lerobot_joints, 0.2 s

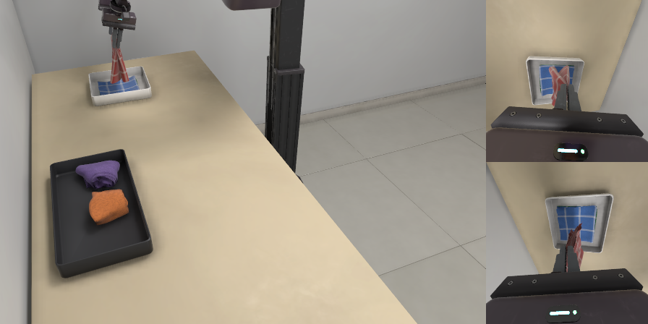R joints 90 47 -98 97 -64 -3 40, 551 -167 236, 23 21 -95, -96 -14 -26, 3. L joints 99 11 -109 89 -65 -5 86, 533 -24 236, 27 -9 -96, 96 14 26, 3. Torso joints 848. Base. Camera 381 1525 803, -16 -79 -60, -98 20 0
{"right_j1.pos": 90.3, "right_j2.pos": 47.3, "right_j3.pos": -98.0, "right_j4.pos": 97.4, "right_j5.pos": -64.3, "right_j6.pos": -3.2, "right_j7.pos": 39.5, "right_grip.pos": 3, "left_j1.pos": 99.1, "left_j2.pos": 10.9, "left_j3.pos": -108.5, "left_j4.pos": 88.5, "left_j5.pos": -65.1, "left_j6.pos": -5.3, "left_j7.pos": 85.5, "left_grip.pos": 2, "t1.pos": 847.9, "forward.pos": 0.0, "left.pos": 0.0, "turn_left.pos": 0.0}

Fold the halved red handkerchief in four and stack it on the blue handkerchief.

{"right_j1.pos": 90.3, "right_j2.pos": 47.3, "right_j3.pos": -98.0, "right_j4.pos": 97.5, "right_j5.pos": -64.3, "right_j6.pos": -3.3, "right_j7.pos": 39.6, "right_grip.pos": 3, "left_j1.pos": 99.1, "left_j2.pos": 10.9, "left_j3.pos": -108.5, "left_j4.pos": 88.6, "left_j5.pos": -65.1, "left_j6.pos": -5.3, "left_j7.pos": 85.5, "left_grip.pos": 3, "t1.pos": 847.9, "forward.pos": 0.0, "left.pos": -0.1, "turn_left.pos": 0.0}
